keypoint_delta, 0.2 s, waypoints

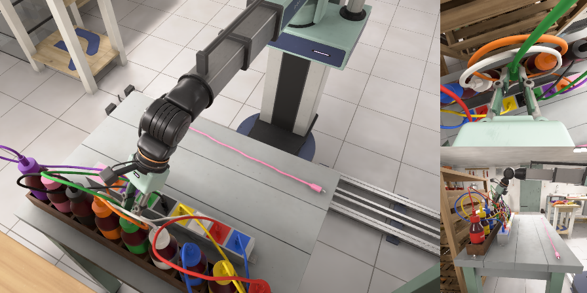R -196 659 322, -41 82 -39, -71 -2 70, 17. Base. Camera 1666, -1 80 60, 100 1 0

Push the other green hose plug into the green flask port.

R500499500506501496495501506 B500500500
